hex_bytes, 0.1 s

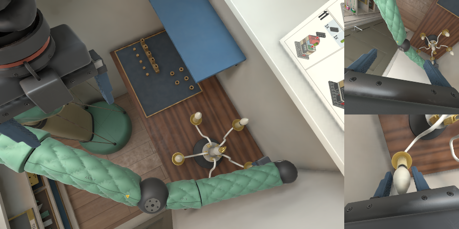R 437 947 -37, -2 100 1, -46 -2 89, 46. L -145 283 67, -3 96 -29, 77 20 61, 110. Base. Camera 1215, 2 97 24, 100 -2 0

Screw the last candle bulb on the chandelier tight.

8028017FB8007FD55A953800800800800800800000800800800
